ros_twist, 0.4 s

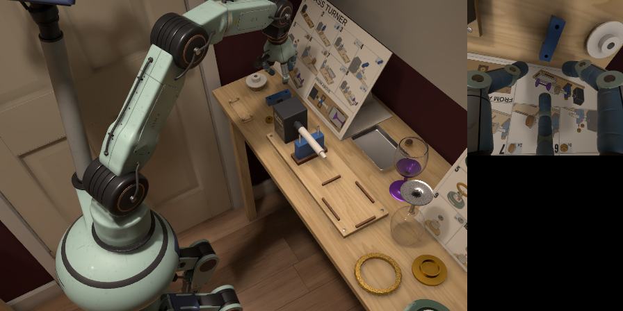R 550 247 123, 10 11 -99, 24 96 13, 48, tips 0 -32 147, 28 16 147, -28 16 147. Base. Camera 30 -799 1101, 19 63 -75, 90 -42 -13

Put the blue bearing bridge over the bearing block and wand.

twist: {linear: {x: -0.018, y: 0.057, z: -0.091}, angular: {x: -0.27, y: 0.20, z: 0.47}}
gripper: {position: 0.048}
thumb: {thumb_x: 0.000, thumb_y: 0.000, thumb_z: 0.000}
index: {index_x: 0.000, index_y: 0.000, index_z: 0.000}
middle: {middle_x: 0.000, middle_y: 0.000, middle_z: 0.000}
cmd_vel: {linear: {x: 0.000, y: 0.000}, angular: {z: 0.000}}
